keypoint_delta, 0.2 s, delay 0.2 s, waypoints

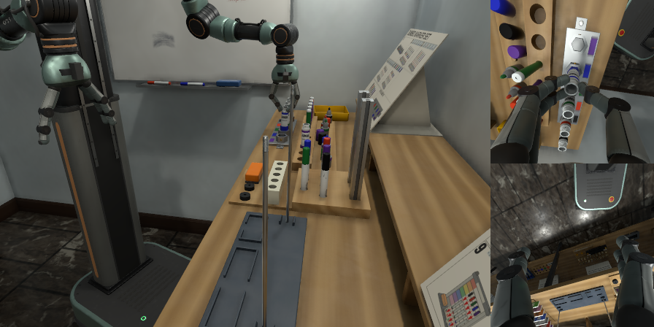R -356 203 661, 0 100 0, 53 0 85, 126, tips 0 -75 146, 12 74 147, -12 74 147. L 134 287 1119, 3 100 -1, -99 3 14, 11, tips 0 16 145, 12 -11 147, -12 -13 146. Base. Camera 1201, -1 41 91, 100 2 0

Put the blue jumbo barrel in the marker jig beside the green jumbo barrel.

R499500500 L496517502511499498490500501t500488496i500509497m500508497 B500500500
